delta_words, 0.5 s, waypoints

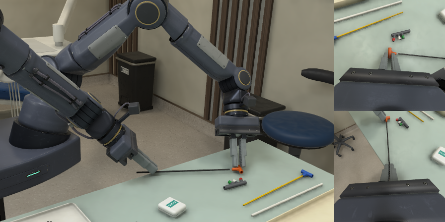R -17 493 900, 72 68 9, 12 0 -99, 3. L 209 493 943, 4 82 -57, -99 -4 -13, 9. Camera 513, 2 35 94, 100 -4 0

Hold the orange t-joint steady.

R right 8 away 1 close 3 L right 0 close 9
